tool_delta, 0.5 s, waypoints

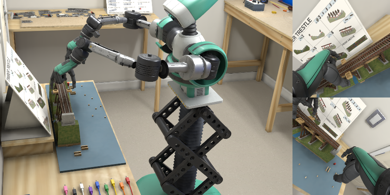R -314 788 1887, 1 100 0, -92 0 -39, 45, tips 15 7 124, 15 90 125, 6 44 74, -10 40 66, -21 40 59. L -329 796 1626, 0 100 -1, 96 0 28, 58, tips 16 2 124, 15 -96 125, 6 -45 63, -10 -42 56, -22 -42 51. Base. Camera 981, 3 46 89, 100 -6 0

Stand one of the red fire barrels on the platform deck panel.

R463564599500500461473t500515500i500482500m500500500r500500500l500500499 L397555472500500500510t500507500i500493500m500501510r500500509l500502507 B500500500
